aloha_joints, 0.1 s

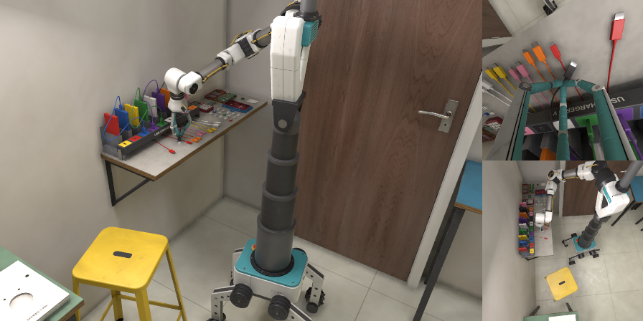R joints 57 36 -91 101 50 -84 47, 534 -170 846, 9 -18 -98, 91 41 1, 2, tips 0 -7 201, 5 6 201, -5 5 200. Torso joints 521. Base. Camera -278 1327 1737, 27 -81 -52, -94 -34 4
[0.987, 0.625, -1.591, 1.758, 0.870, -1.462, 0.812, 0.01, 0.000, -0.007, 0.201, 0.005, 0.006, 0.201, -0.005, 0.005, 0.200, 0.521, 0.000, 0.000, 0.000]

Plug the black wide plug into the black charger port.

[0.997, 0.640, -1.581, 1.801, 0.880, -1.492, 0.825, 0.00, 0.000, 0.002, 0.198, -0.002, -0.001, 0.197, 0.002, -0.001, 0.197, 0.521, 0.000, 0.000, 0.000]
